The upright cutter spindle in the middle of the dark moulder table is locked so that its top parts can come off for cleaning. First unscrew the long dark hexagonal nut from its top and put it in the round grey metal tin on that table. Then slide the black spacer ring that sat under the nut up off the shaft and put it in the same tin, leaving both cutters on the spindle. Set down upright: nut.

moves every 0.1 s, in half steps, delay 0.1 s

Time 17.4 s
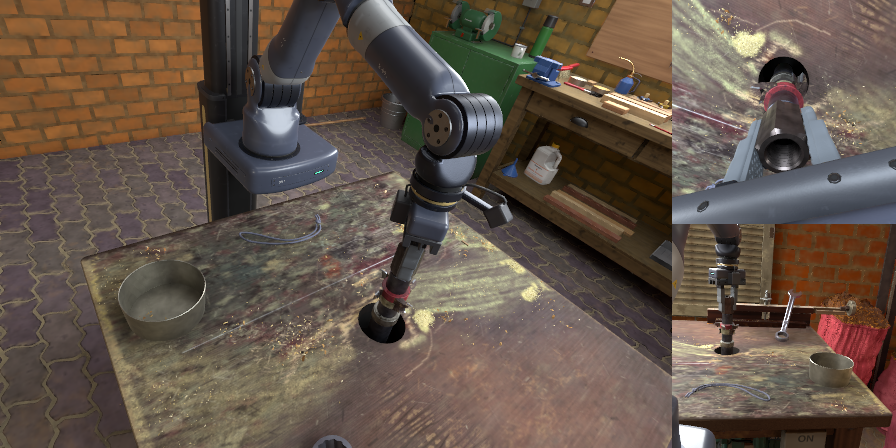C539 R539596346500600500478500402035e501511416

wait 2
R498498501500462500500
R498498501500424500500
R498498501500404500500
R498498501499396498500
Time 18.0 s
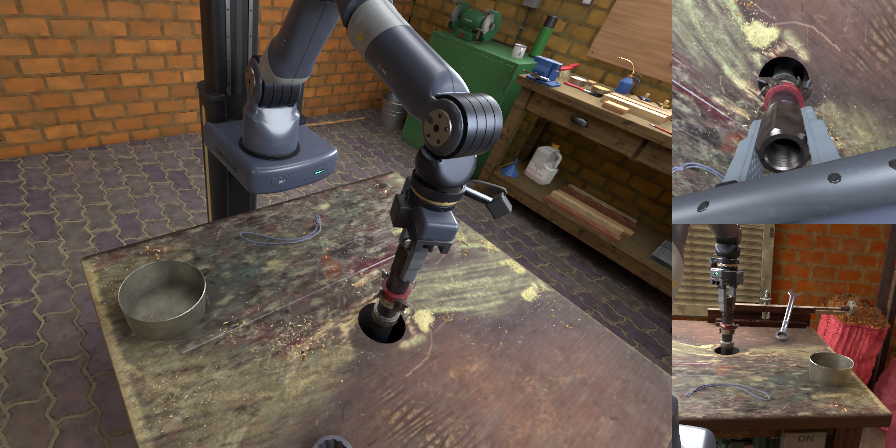C539 R539596346500600500515500401035e501511416

R498498501499390498500
R498498501499390498500
R498498501499390498500
R498498501499388498500
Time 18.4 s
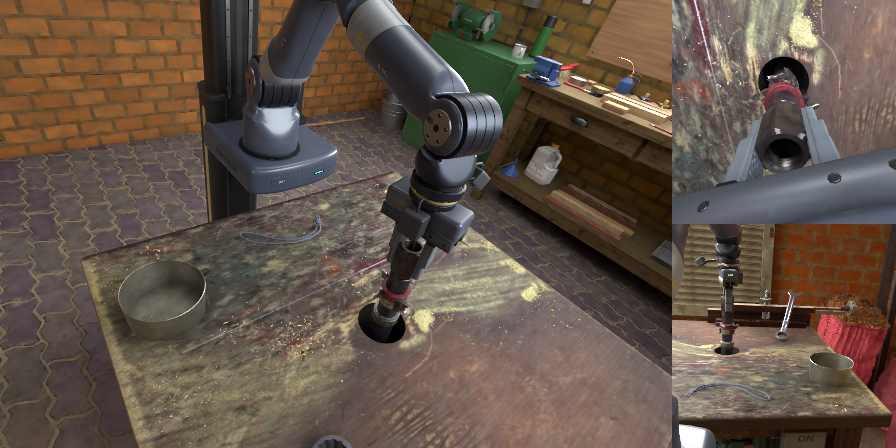C539 R539596346500600500583500444035e501511416

R498498501499390498500
R498498501499388498500
R498498501499388498500
R498498501499388498500
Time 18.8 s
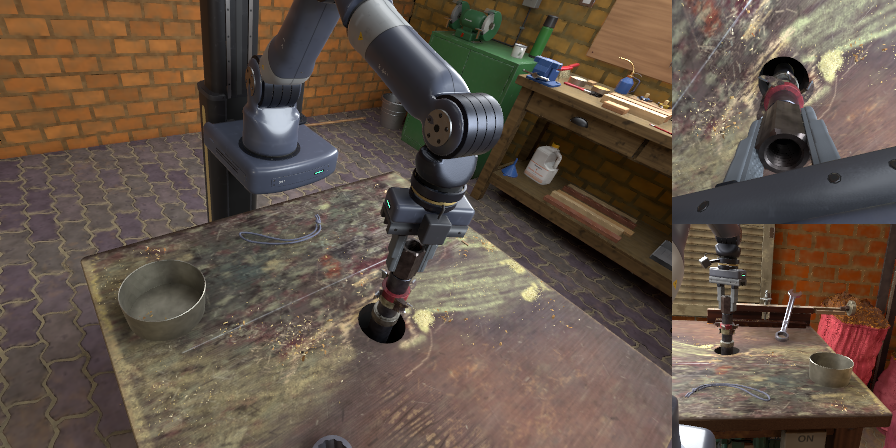C539 R539596346500600500594500534035e501511416

R498498501499392498500
R497498502499388498500
R497498502501390497500
R497498502501390497500
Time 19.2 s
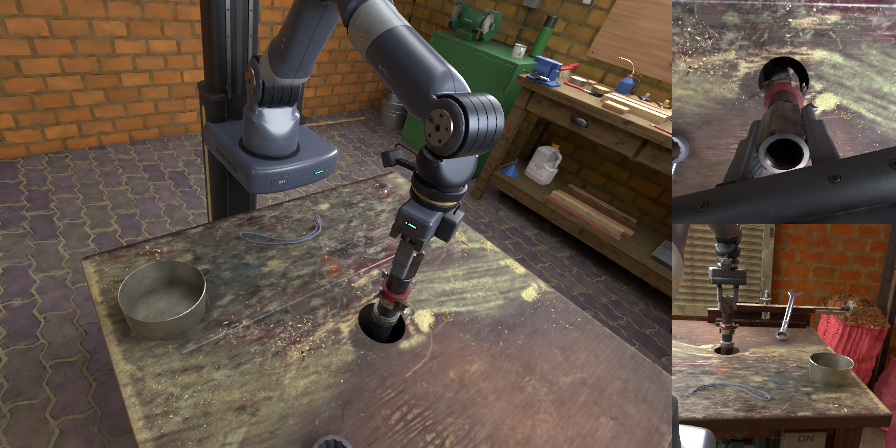C539 R539596346500600500549500587035e501511416

R497498502501388497500
R497498502502388499500
R497498502502390499500
R497498502502390499500
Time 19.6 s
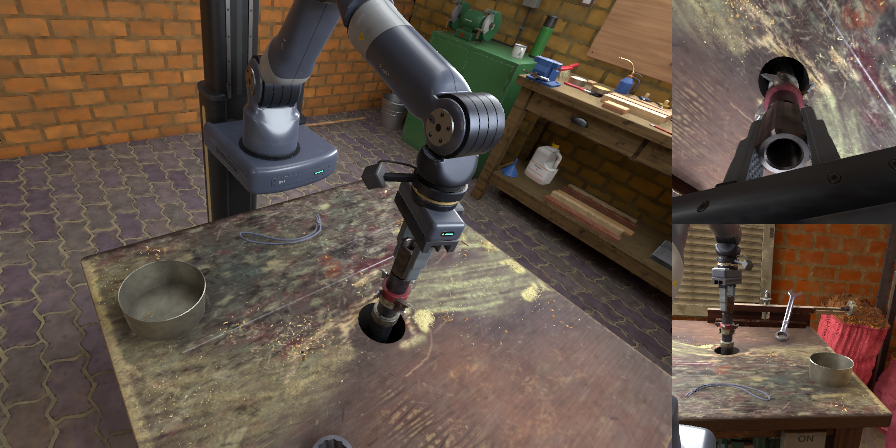C539 R539595346499600500468500595035e501511416

R497498502502388499500
R497498499500388500500
R497498499500388500500
R497498499500390500500
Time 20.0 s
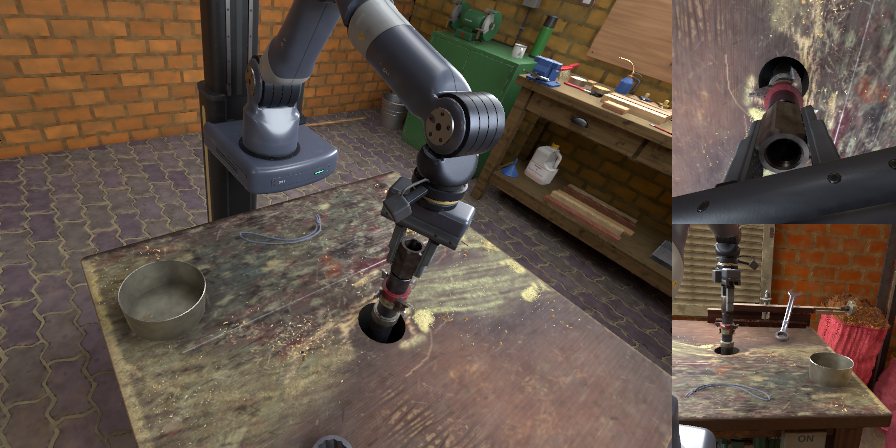C539 R539595346499600500408499540035e501511416

R497498499500400500500
R497498499500414500500
R497498499500448500500
hold
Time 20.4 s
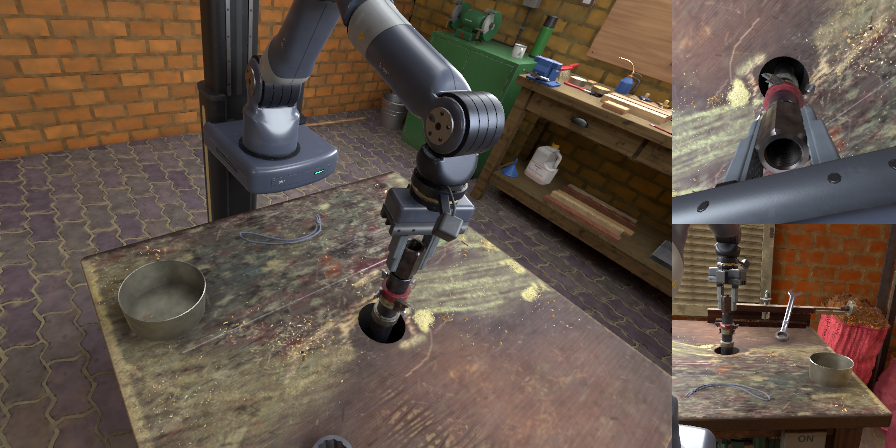C539 R539595346499600500404499472035e501511416

hold
hold
R497498499500500500515
hold
hold
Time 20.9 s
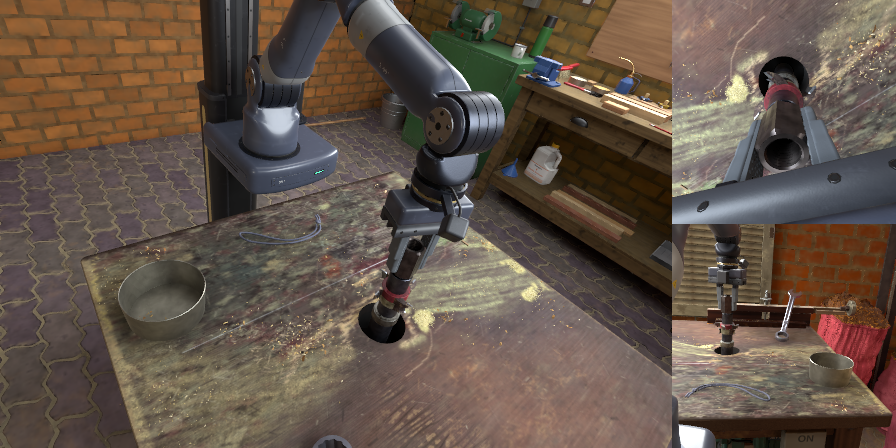C539 R539595346499600500405499469038e501511416

hold
R499498503500520500500
R499498503500556500500
R499498503500584500500
